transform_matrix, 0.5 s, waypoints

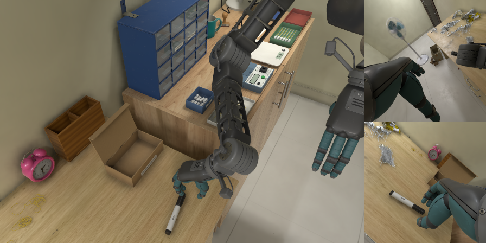R 553 -309 52, 0 0 -100, 18 -98 0, 37, tips 15 21 125, 24 72 125, 6 73 125, -10 40 66. L 457 -47 315, 0 0 -100, -100 0 0, 96, tips 15 12 123, 21 -106 124, 4 -106 125, -13 -107 122. Base. Camera 934 -108 786, -60 -36 -72, -51 86 -1
right matrix: 0.983 0.183 0.003 0.553 0.183 -0.983 -0.002 -0.309 0.003 0.002 -1.000 0.052; gripper: 0.037; thumb: 0.015 0.021 0.125; index: 0.024 0.072 0.125; middle: 0.006 0.073 0.125; ring: -0.010 0.040 0.066
left matrix: 0.000 -1.000 -0.001 0.457 -1.000 0.000 0.000 -0.047 0.000 0.001 -1.000 0.315; gripper: 0.096; thumb: 0.015 0.012 0.123; index: 0.021 -0.106 0.124; middle: 0.004 -0.106 0.125; ring: -0.013 -0.107 0.122
base: 0.000 0.000 0.000

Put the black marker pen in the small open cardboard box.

right matrix: 0.981 0.192 0.002 0.592 0.192 -0.981 -0.002 -0.330 0.001 0.003 -1.000 0.020; gripper: 0.035; thumb: 0.015 0.023 0.125; index: 0.024 0.072 0.126; middle: 0.006 0.072 0.125; ring: -0.010 0.040 0.067
left matrix: 0.000 -1.000 -0.002 0.457 -1.000 0.000 -0.001 -0.047 0.001 0.002 -1.000 0.315
